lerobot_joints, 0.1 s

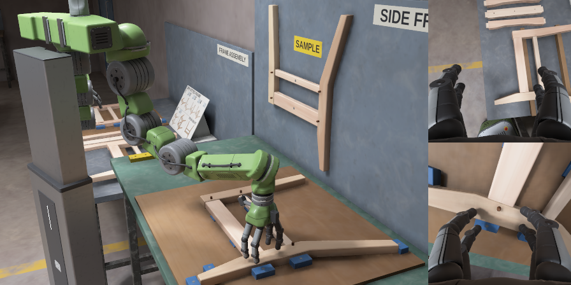R joints 80 9 47 48 133 131 51, 169 -684 891, 0 0 -100, 100 3 0, 76, tips 18 -48 151, 18 45 152, -18 45 152, -18 -44 152. L joints 63 28 -4 109 133 130 -138, 329 687 1004, 22 43 -88, 89 -46 -1, 126, tips 18 74 147, 18 -74 147, -18 -74 147, -18 74 147. Torso joints 746. Base. Camera -664 -1455 1646, 61 71 -36, 75 -66 -3
{"right_j1.pos": 79.9, "right_j2.pos": 9.3, "right_j3.pos": 46.7, "right_j4.pos": 48.4, "right_j5.pos": 132.5, "right_j6.pos": 131.1, "right_j7.pos": 50.7, "right_grip.pos": 60, "right_thumb_x.pos": 17.9, "right_thumb_y.pos": -47.6, "right_thumb_z.pos": 150.9, "right_index_x.pos": 18.4, "right_index_y.pos": 44.6, "right_index_z.pos": 151.9, "right_middle_x.pos": -18.4, "right_middle_y.pos": 45.0, "right_middle_z.pos": 151.7, "right_ring_x.pos": -18.4, "right_ring_y.pos": -44.5, "right_ring_z.pos": 151.9, "left_j1.pos": 63.3, "left_j2.pos": 28.0, "left_j3.pos": -4.2, "left_j4.pos": 108.7, "left_j5.pos": 132.8, "left_j6.pos": 130.5, "left_j7.pos": -137.9, "left_grip.pos": 100, "left_thumb_x.pos": 18.4, "left_thumb_y.pos": 74.0, "left_thumb_z.pos": 146.6, "left_index_x.pos": 18.4, "left_index_y.pos": -74.1, "left_index_z.pos": 146.5, "left_middle_x.pos": -18.4, "left_middle_y.pos": -74.1, "left_middle_z.pos": 146.5, "left_ring_x.pos": -18.4, "left_ring_y.pos": 74.1, "left_ring_z.pos": 146.5, "t1.pos": 745.9, "forward.pos": 0.0, "left.pos": 0.0, "turn_left.pos": 0.0}

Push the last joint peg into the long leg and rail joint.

{"right_j1.pos": 79.8, "right_j2.pos": 1.4, "right_j3.pos": 55.9, "right_j4.pos": 54.3, "right_j5.pos": 129.5, "right_j6.pos": 135.4, "right_j7.pos": 47.8, "right_grip.pos": 100, "right_thumb_x.pos": 18.9, "right_thumb_y.pos": -74.6, "right_thumb_z.pos": 146.9, "right_index_x.pos": 18.4, "right_index_y.pos": 74.6, "right_index_z.pos": 146.9, "right_middle_x.pos": -18.4, "right_middle_y.pos": 73.4, "right_middle_z.pos": 146.7, "right_ring_x.pos": -18.4, "right_ring_y.pos": -74.5, "right_ring_z.pos": 146.9, "left_j1.pos": 63.3, "left_j2.pos": 28.1, "left_j3.pos": -4.5, "left_j4.pos": 108.8, "left_j5.pos": 132.9, "left_j6.pos": 130.4, "left_j7.pos": -137.8, "left_grip.pos": 100, "left_thumb_x.pos": 18.4, "left_thumb_y.pos": 74.0, "left_thumb_z.pos": 146.6, "left_index_x.pos": 18.4, "left_index_y.pos": -74.1, "left_index_z.pos": 146.5, "left_middle_x.pos": -18.4, "left_middle_y.pos": -74.1, "left_middle_z.pos": 146.5, "left_ring_x.pos": -18.4, "left_ring_y.pos": 74.1, "left_ring_z.pos": 146.5, "t1.pos": 746.2, "forward.pos": 0.0, "left.pos": 0.0, "turn_left.pos": 0.0}
